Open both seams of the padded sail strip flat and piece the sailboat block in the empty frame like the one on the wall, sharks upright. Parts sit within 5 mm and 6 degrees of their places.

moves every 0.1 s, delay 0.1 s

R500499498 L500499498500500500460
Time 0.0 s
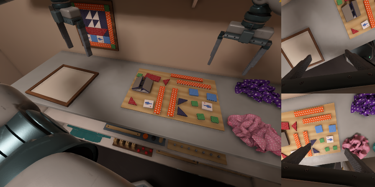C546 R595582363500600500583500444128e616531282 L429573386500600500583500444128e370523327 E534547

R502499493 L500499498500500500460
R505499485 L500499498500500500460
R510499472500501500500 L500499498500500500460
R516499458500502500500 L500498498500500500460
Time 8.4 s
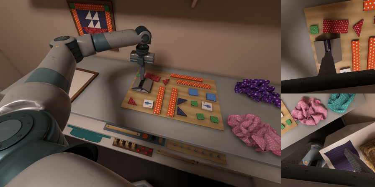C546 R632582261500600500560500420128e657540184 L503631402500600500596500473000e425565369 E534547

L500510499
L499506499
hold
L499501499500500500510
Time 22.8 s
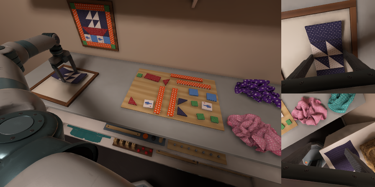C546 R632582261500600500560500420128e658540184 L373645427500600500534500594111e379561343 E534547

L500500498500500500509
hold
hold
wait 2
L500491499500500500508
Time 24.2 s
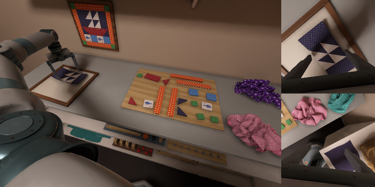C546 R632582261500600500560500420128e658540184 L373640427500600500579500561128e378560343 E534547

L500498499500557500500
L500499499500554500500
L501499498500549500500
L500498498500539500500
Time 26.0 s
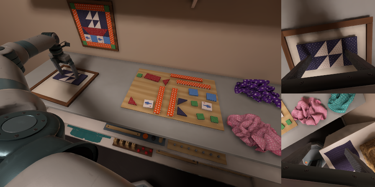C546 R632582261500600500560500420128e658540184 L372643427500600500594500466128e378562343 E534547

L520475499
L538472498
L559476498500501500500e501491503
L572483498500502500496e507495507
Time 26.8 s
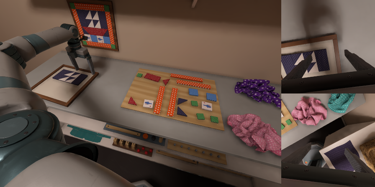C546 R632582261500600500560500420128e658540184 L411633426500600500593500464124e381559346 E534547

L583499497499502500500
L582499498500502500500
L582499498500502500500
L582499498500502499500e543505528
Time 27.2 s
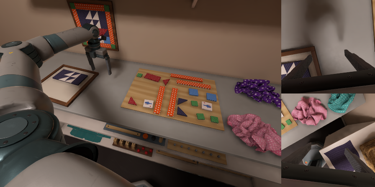C546 R632582261500600500560500420128e658540184 L440633426499600500593501462124e393562355 E534547

L582499497500502499500
L582498497500502499500
L582498497500502500500
L582498498500502500500
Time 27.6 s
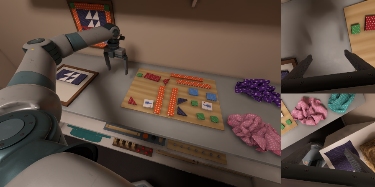C546 R632581261500600500560500420128e658540184 L465632425500600500592500460124e404563362 E534547

L582499498500502500500
L582499498500502499500
L581499498500502499500
L578499498501502499500e569501513
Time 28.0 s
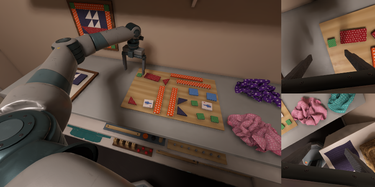C546 R632582261500600500560500420128e657540184 L497632425500600499591500458124e431566371 E534547

L569500498501502500500e563498508
L558503498501502500500
L542506498
L527508499
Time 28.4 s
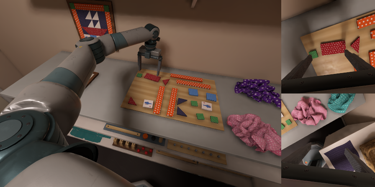C546 R632582260500600500560500420128e657540184 L518634424499600500590500456124e450566373 E534547

L513507499
L504506499
L500504499
hold
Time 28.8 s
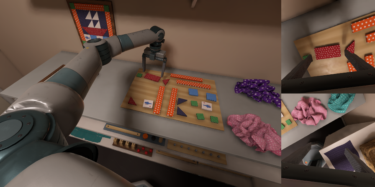C546 R632582260500600500560500420128e657540183 L522636424500600500590500456124e454567373 E534547

hold
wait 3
L498500500
hold
hold
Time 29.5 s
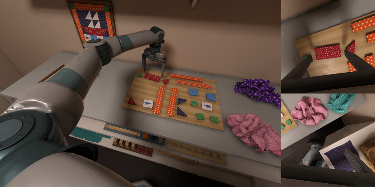C546 R632582260500600500560500420128e657540183 L522637424500600500590500456124e454568373 E534547

hold
L499506499
L499513499
L499517499
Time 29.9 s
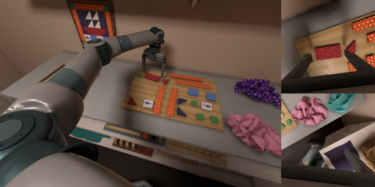C546 R632582260500600500560500420128e657540184 L522638424500600500590500456124e453568373 E534547

L499516500
L499512500
L499510499
L499506499
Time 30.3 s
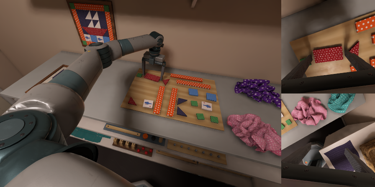C546 R632582260500600500560500420128e657540183 L522644424500600500590500456124e454571372 E534547

L499504499
hold
hold
hold
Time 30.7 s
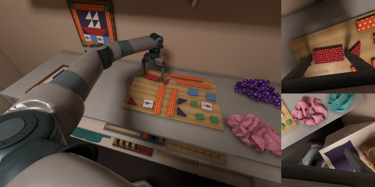C546 R632582260500600500560500420128e657540183 L522645424500600500590500456124e454572372 E534547

L499499499500501500482
hold
hold
hold
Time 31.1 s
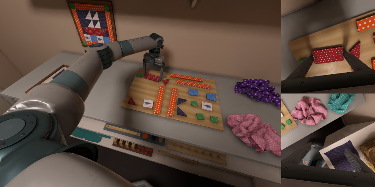C546 R632582260500600500560500420128e657540183 L522645424500600500589500455111e454572372 E534547

L499499499500500500492
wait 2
L499491499
L495482499
L482473497
R499499499 L464471495500499499500
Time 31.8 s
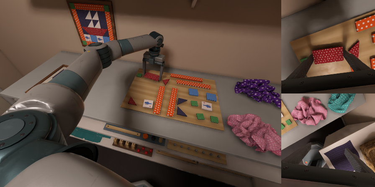C546 R632582260500600500560500420128e657540183 L521642424500600500589500455111e454571372 E534547

L445474492
L431480491499498500500e436489493
L423488490499498500500e431491488
L420493489e431491484
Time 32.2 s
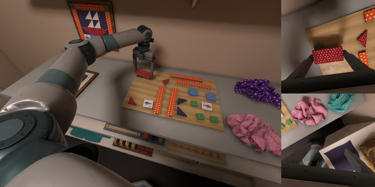C546 R632582260500600500560500420128e657540183 L499634422500600501590500457111e430567370 E534547

L419497489499498500500
L420498489
L420499489499498501500
L420499489
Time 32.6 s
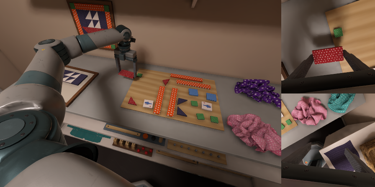C546 R632582261500600500560500420128e658540184 L471633418500600500591500458111e406564362 E534547

L420499489500498500500
L420499489500498500500
L420499489
L420499489
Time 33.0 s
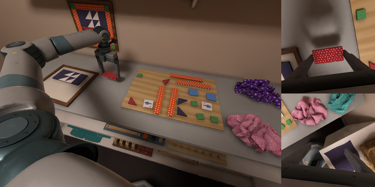C546 R632582261500600500560500420128e658540184 L444633415500600500592500460111e387561351 E534547

L420499489500498501500
L421499489
L421498489500498501500
L420498489500498500500
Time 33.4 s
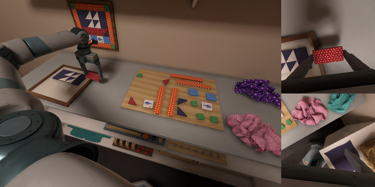C546 R632582261500600500560500420128e658540184 L419633412500600500592500462111e376558341 E534547

L420498489500498500500
L420499489
L422499490500498501500
L425500490
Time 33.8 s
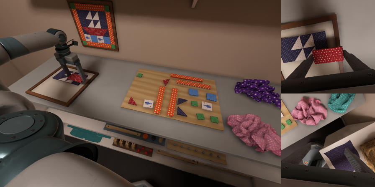C546 R632582261500600500560500420128e658540184 L392633409501600500593499463111e367553330 E534547

Re500499501 L434503491501498501500e489496483
L445507491
L462510494
L475511496500499501500
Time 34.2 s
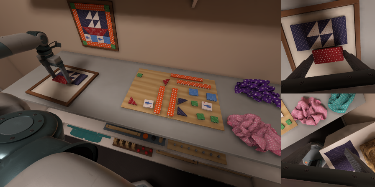C546 R632582261500600500560500420128e658540184 L369635406500600500594500465111e362550323 E534547

L488509498
L496507498
hold
L500502498
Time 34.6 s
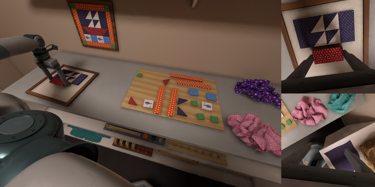C546 R632582261500600500560500420128e658540184 L365639405499600500594501466111e362551323 E534547

L500500499
hold
hold
hold
hold
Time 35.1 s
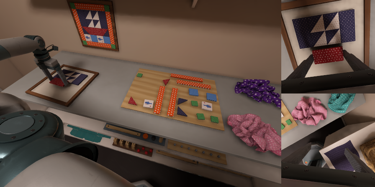C546 R632582261500600500560500420128e658540184 L365639405499600500594501466111e362551323 E534547

L501498499500500499500
L501500499
L502505499
L503508500
L503509501
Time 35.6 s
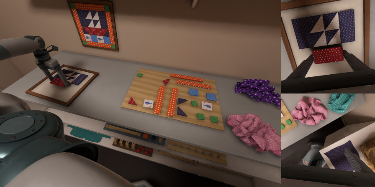C546 R632582261500600500560500420128e658540184 L365640406500600500594500466111e362551323 E534547

L502507502
L501505502
L501505501
L501505501
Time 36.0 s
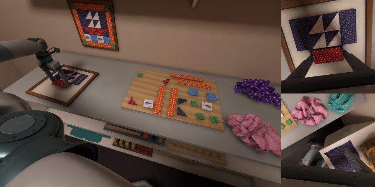C546 R632582261500600500560500420128e658540184 L366644407500600500594500466111e363552325 E534547

L501505500
hold
L500501499500500500510
L500499499500500500509
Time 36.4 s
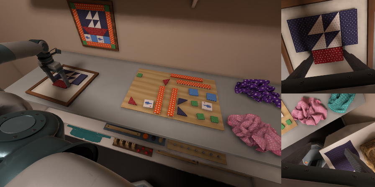C546 R632582261500600500560500420128e658540184 L366645407500600500594500466111e364552326 E534547

hold
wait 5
L501498498
L502498498
hold
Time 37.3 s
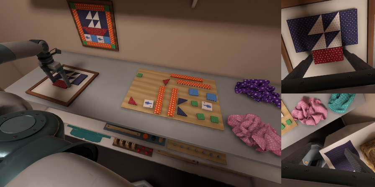C546 R632582261500600500560500420128e658540184 L366645407500600499594499466120e364552326 E534547

L501498499
hold
hold
L500489499
L500478499
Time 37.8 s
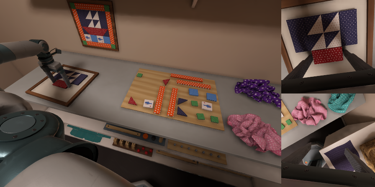C546 R632582261500600500560500420128e658540184 L366645407500600499594499466120e364552326 E534547

L500467499
L500463498
L500472498
hold
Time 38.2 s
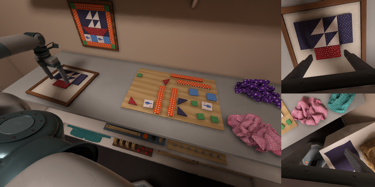C546 R632582261500600500560500420128e658540184 L366635407500600500594500466120e363551324 E534547

hold
hold
hold
hold
B502501495
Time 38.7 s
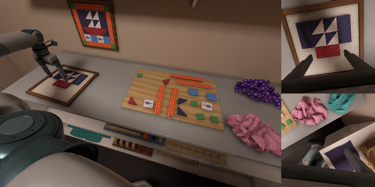C546 R632582261500600500560500420128e658540184 L366633407500600499594499466120e362550323 E534547

B506504481
B513509463
B518512449
L501500501500500501500 B520514443
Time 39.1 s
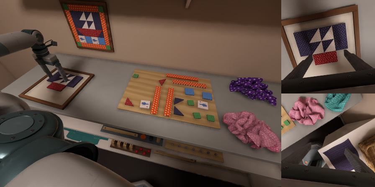C546 R632582261500600500560500420128e658540183 L366633407501600500594499466120e365551329 E534547

B519513446
B515510457
B509505475
hold
